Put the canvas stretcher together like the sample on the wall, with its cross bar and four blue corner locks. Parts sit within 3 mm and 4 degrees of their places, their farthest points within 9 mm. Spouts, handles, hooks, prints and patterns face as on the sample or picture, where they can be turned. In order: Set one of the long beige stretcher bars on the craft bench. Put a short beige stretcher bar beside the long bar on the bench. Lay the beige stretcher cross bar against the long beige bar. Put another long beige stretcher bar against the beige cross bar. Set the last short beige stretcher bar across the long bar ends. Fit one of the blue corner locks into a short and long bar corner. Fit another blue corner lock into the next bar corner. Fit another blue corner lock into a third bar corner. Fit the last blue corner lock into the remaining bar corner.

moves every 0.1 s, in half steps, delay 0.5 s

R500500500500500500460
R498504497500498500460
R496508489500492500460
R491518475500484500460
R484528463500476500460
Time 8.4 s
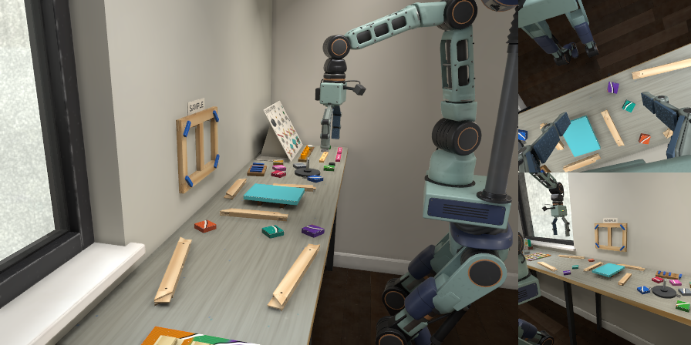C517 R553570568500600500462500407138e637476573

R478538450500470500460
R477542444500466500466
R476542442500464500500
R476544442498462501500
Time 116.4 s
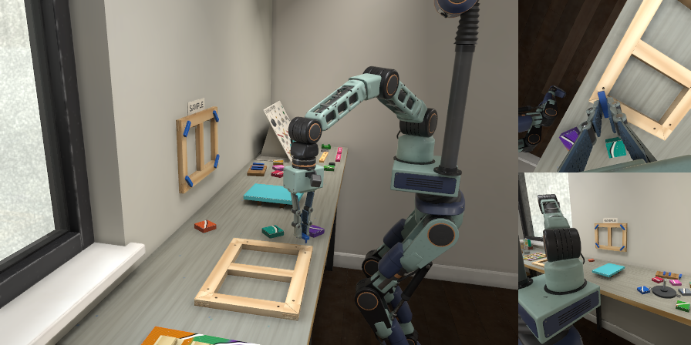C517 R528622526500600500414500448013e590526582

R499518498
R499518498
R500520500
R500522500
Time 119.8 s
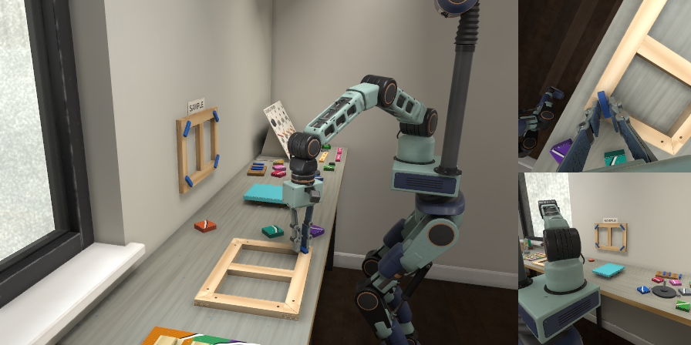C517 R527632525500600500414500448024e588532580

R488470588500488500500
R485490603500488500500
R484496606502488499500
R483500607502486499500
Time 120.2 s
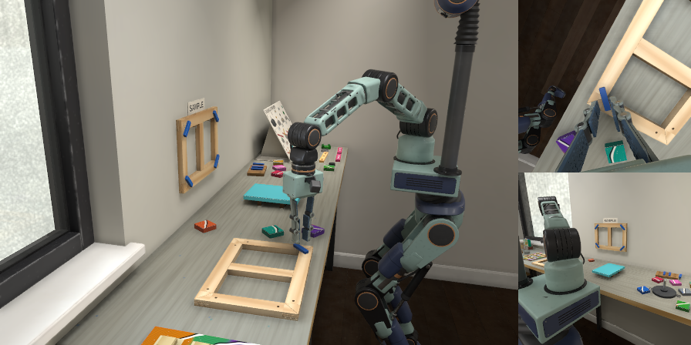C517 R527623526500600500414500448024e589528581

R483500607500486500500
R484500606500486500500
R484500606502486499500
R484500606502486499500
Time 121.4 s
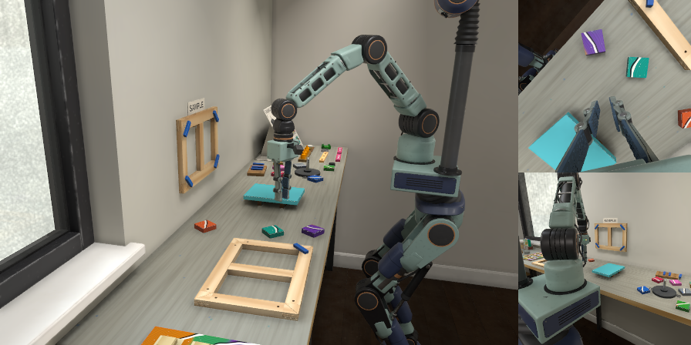C517 R518617591500600499433499426024e588501614

R484500608500486500500
R484500606502488499500
R484500606503488501500
R483500604501486502500
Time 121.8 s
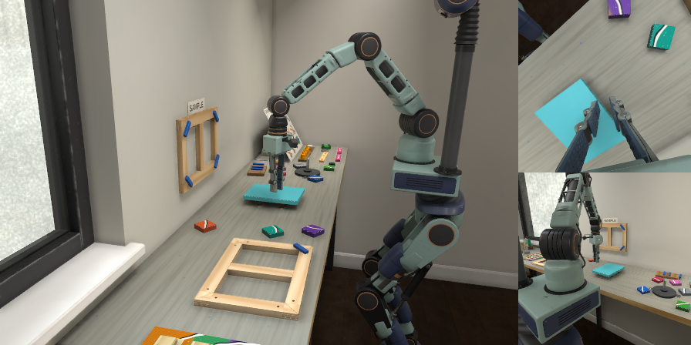C517 R514617617500600499441499419024e586499628

R484500606500486500500
R484502608500486500500
R484502606500486500500
R484500608501488502500
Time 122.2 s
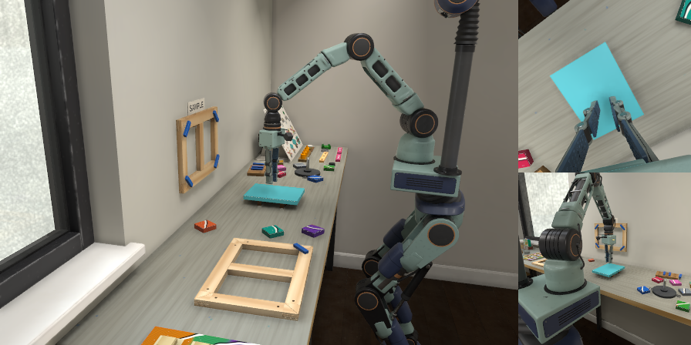C517 R511617638500600500449500414024e584499637

R483500607501488502500
R484500606501486502500
R485500607502486499500
R484500606502488499500
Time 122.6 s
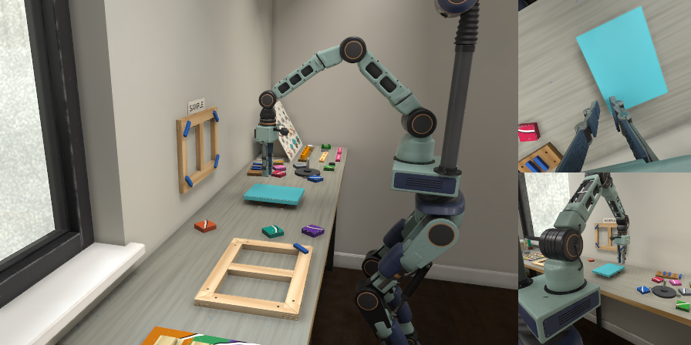C517 R508617661500600499458500409024e582502648

R483502604501488502500
R484502606501486502500
R484500606501486502500
R484500606501486502500
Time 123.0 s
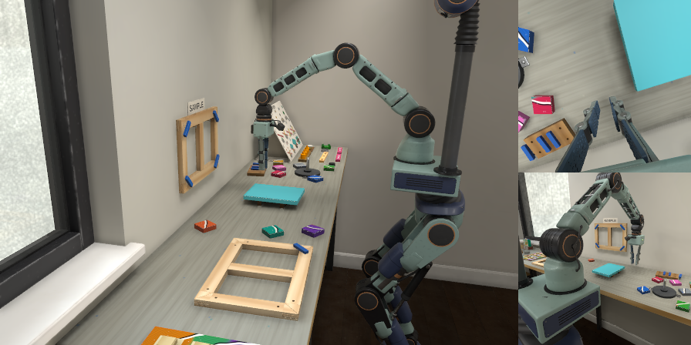C517 R505617684500600499468499405024e580507660

R484504606501488502500
R487514597501490502500
R487524579500490500500
R494528545
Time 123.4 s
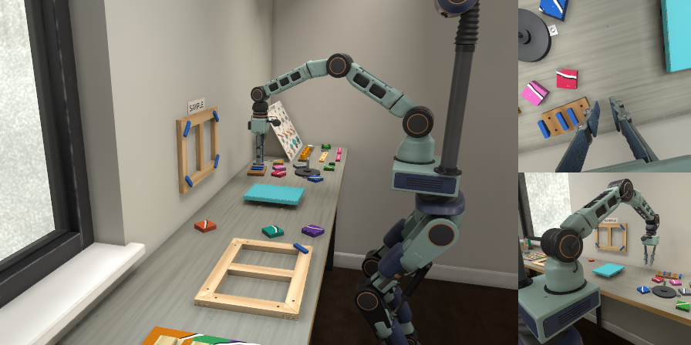C517 R501617707500600500477500403024e576517672

R497530515
R497516499
hold
hold
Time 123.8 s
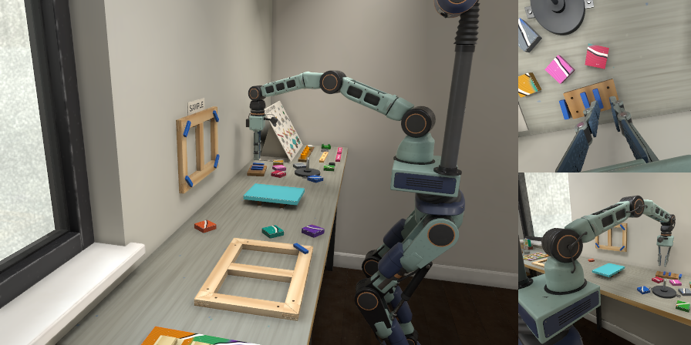C517 R498619728500600499486499401024e573533684

hold
R501508497
R503518494
R503528494
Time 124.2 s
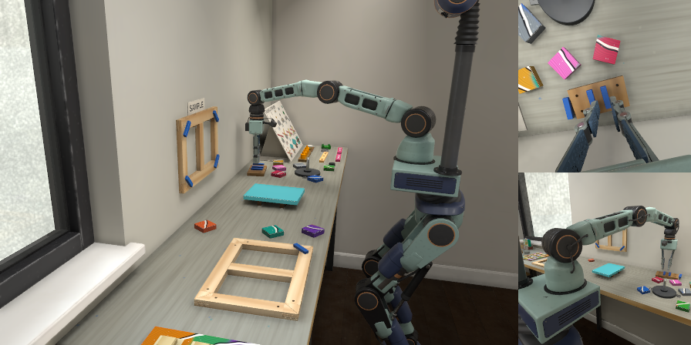C517 R498624732501600499488499401024e572543687

R501532495501502502500
R501530495
R501522497
R500512500
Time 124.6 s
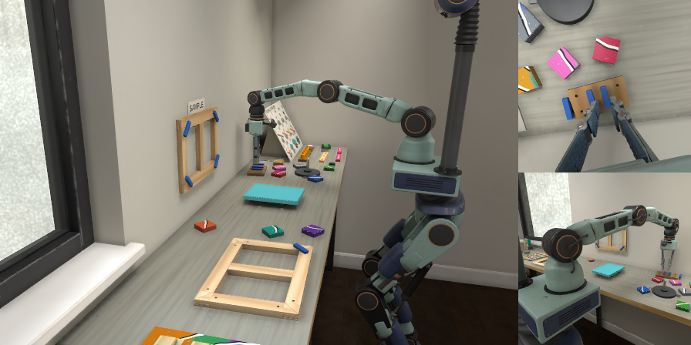C517 R498625731500600500488500401024e572543687

hold
hold
R500500500500500500483
hold
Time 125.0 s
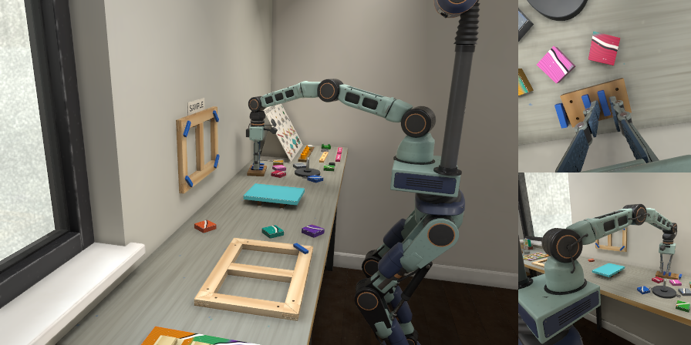C517 R498632730500600500487500401024e572542686

hold
hold
hold
hold
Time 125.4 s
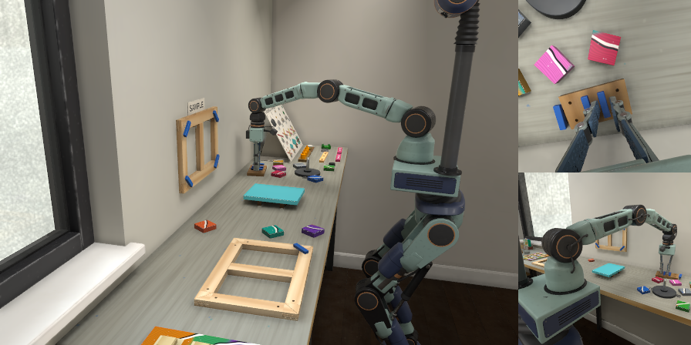C517 R498632730500600500487500401021e572542687

hold
hold
R500488500
R500474500
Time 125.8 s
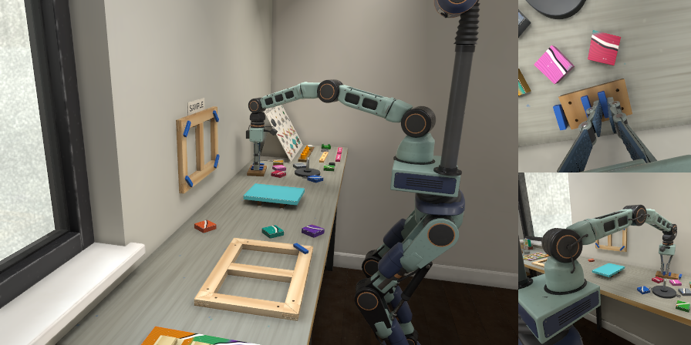C517 R498632730500600500487500401013e572542687

R500454500
R500438496
R502428476499498498500
R507434448499494498500
R509456419500492500500
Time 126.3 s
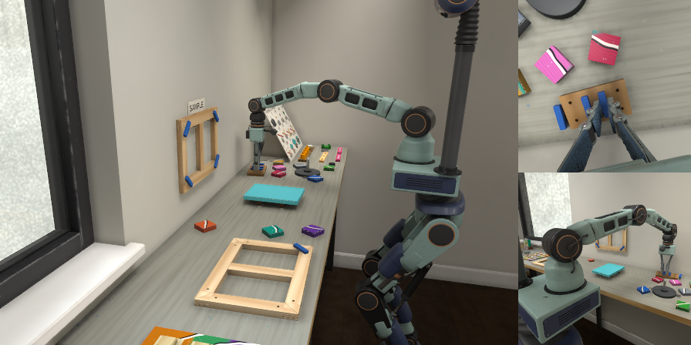C517 R498632730500600500487500401013e572542686

R512482401500490500500
R513496394499488498500
R514498395499490498500
R514500395500490500500
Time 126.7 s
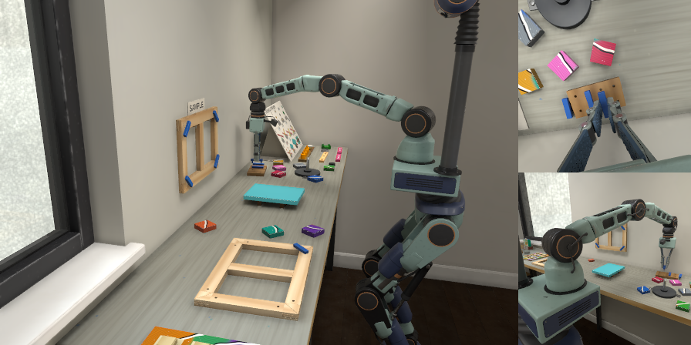C517 R499619728500600500487500401013e573535685

R513500394500490500500
R514500395499490498500
R513500394499490498500
R513500394499488498500
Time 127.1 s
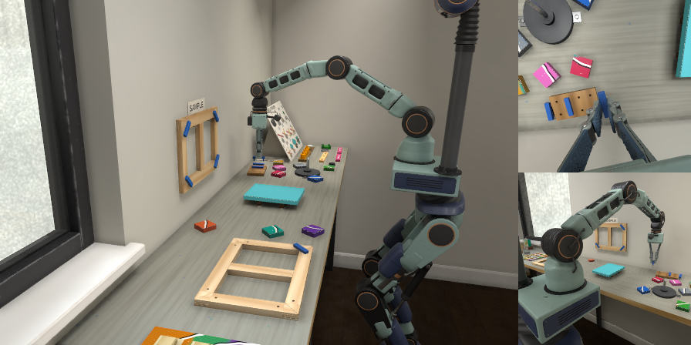C517 R501614708500600500495500400013e577517674

R513498394499488498500
R514500395500490500500
R515500393500490500500
R513500394499490498500
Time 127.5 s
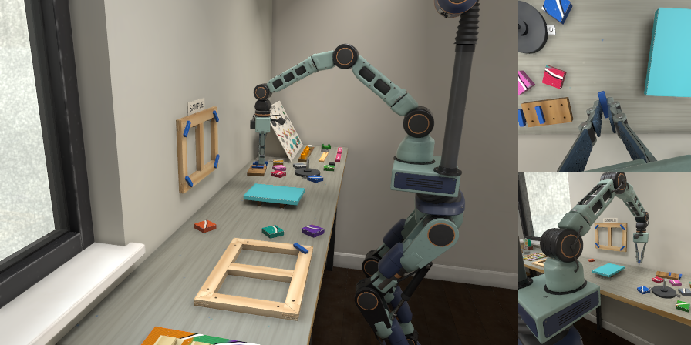C517 R504614686500600500502500400013e581507664

R513500394497490499500
R514500395497490499500
R514498395500488500500
R513500394500488500500
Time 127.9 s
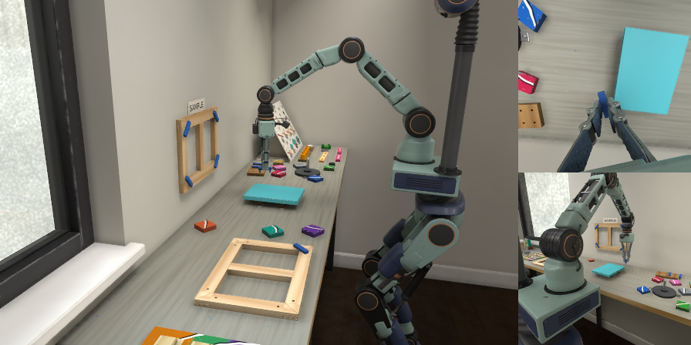C517 R507614663500600500510500401013e583502654

R513500394500490500500
R514500395499490498500
R514500395499490498500
R512500396498490501500
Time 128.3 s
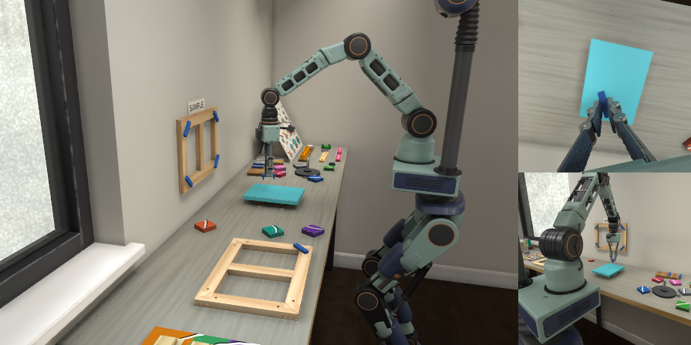C517 R509614640500600500518500402013e584499645

R513500394498490501500
R515500393498488501500
R514500395500488500500
R514500395500490500500
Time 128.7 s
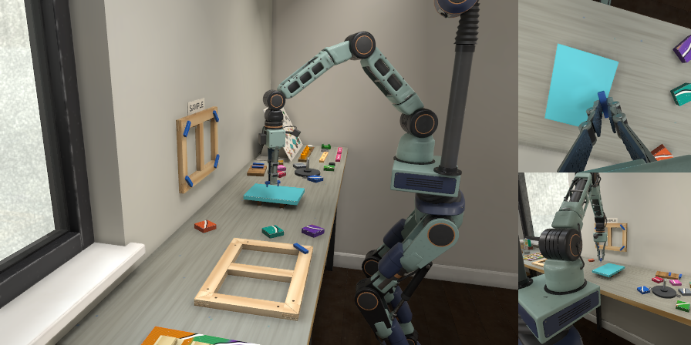C517 R513614614501600500527500404013e585500633

R513500394500490500500
R513500394498490501500
R514500395498490501500
R514500395498490501500
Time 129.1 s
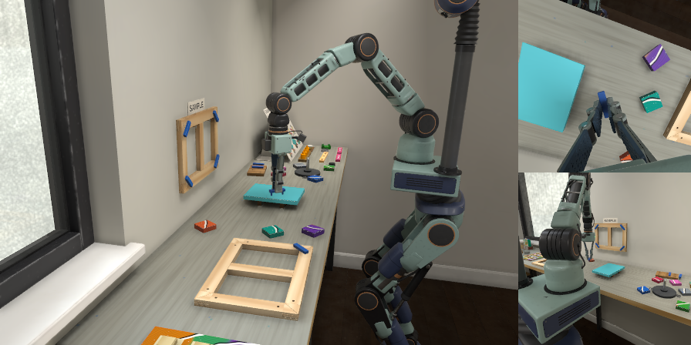C517 R515614594500600500534500406013e584501626

R514502395500490500500
R514502395500490500500
R513500398498488501500
R512500408498490501500
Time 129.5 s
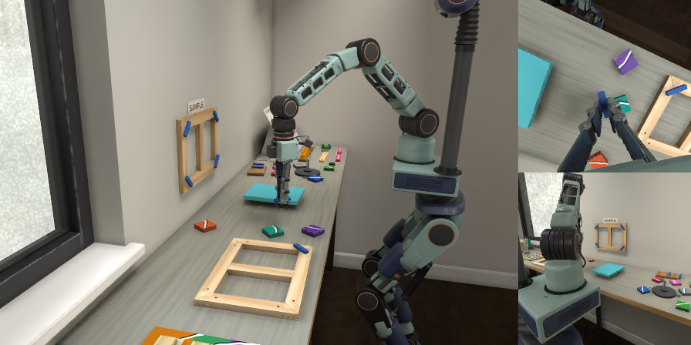C517 R518613571500600500541500409013e583506615

R510500421500492500500
R506502439500494500500
R506500458498496501500
R502500480
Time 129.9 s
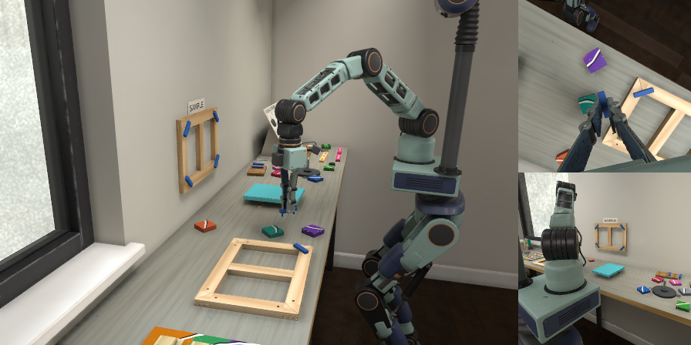C517 R520614548500600500548500412013e582514602

hold
hold
hold
R500498500
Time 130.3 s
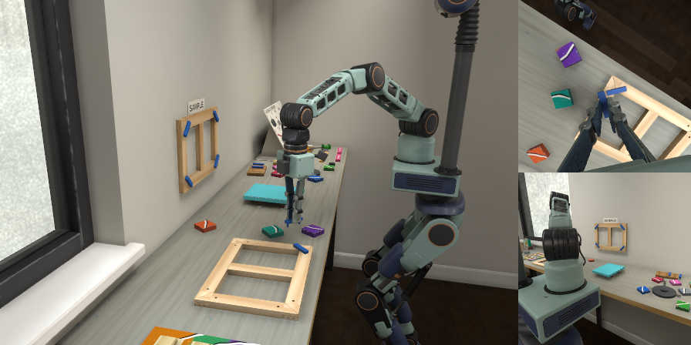C517 R523614531500600501553500415013e582525591

B500502500
B499506500
B497511500
R500502500502500499500 B496516500
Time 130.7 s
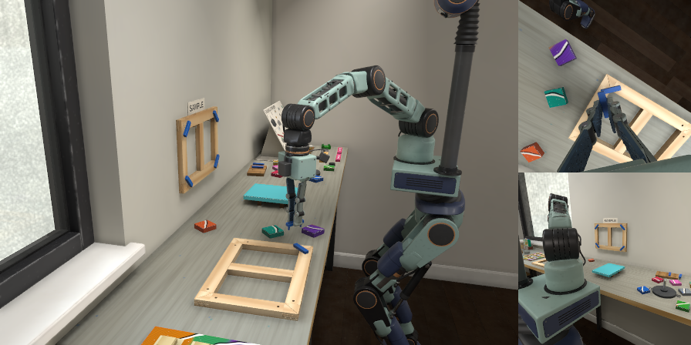C517 R523614528500600500554500416013e582526590

B496520500
B495523500
B494527500
B494530500
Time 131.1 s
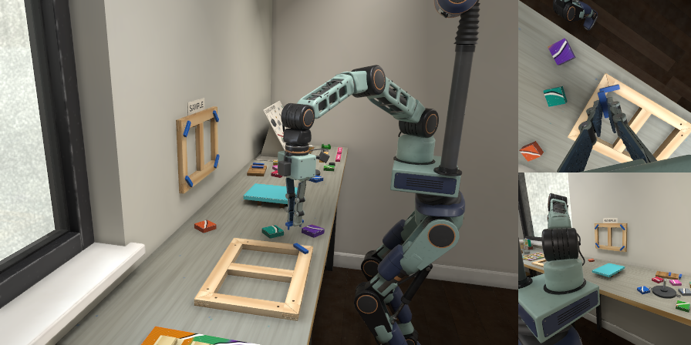C517 R523613527500600499554500416013e582526589

B494532500
B493535500
B492536499
B492538499
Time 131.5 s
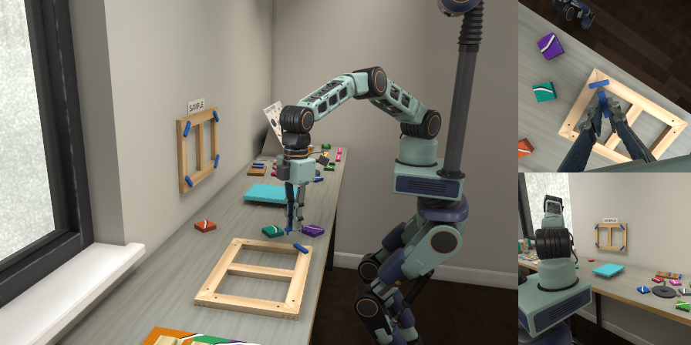C517 R521614516500600500554500416013e581526578

B492538500
B492538500
B492537500
B492536500
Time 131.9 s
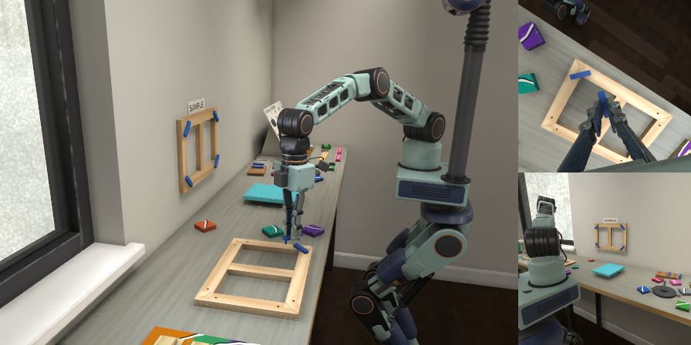C517 R519613503500600500554500416013e579526567

B493535500
B493533500
B494530500
B494527500
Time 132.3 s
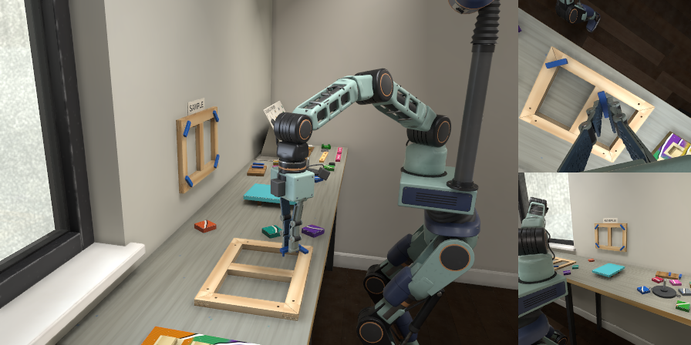C517 R516614487500600500554500416013e576526550

B495523500
B496519500
B497515500
B497512500
